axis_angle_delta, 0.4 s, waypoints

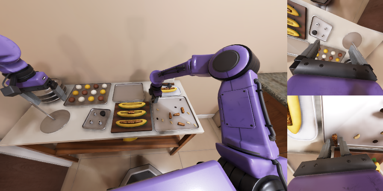R 555 -197 35, 0 0 -100, -100 -9 0, 29. L 480 320 265, 0 0 -100, 0 100 0, 94. Base. Camera 127 -17 591, 65 -15 -74, -22 -98 0

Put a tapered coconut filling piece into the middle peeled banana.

right position: 0.0 0.0 -0.4
left position: 0.0 0.0 0.0
base: 0.0 0.0 0.0
